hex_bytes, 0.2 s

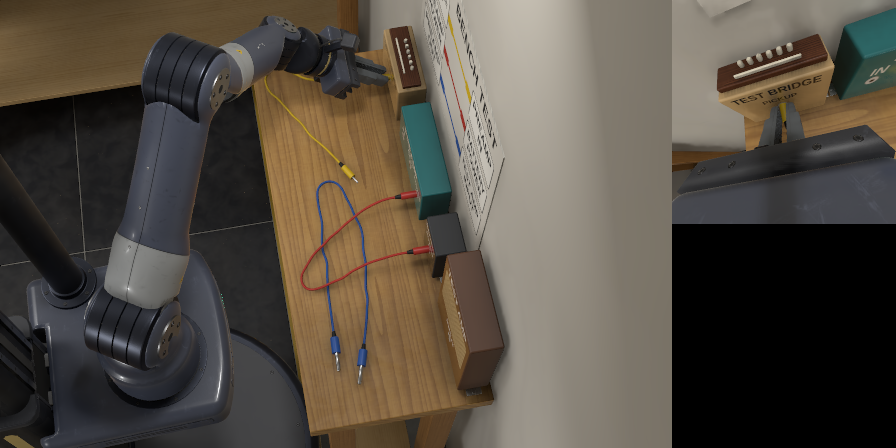R 42 1484 946, 76 64 13, 17 0 -99, 9. Camera 1538, -2 91 41, 100 2 0

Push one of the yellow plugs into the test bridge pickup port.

7FA7F77F77FB7F6807FEF
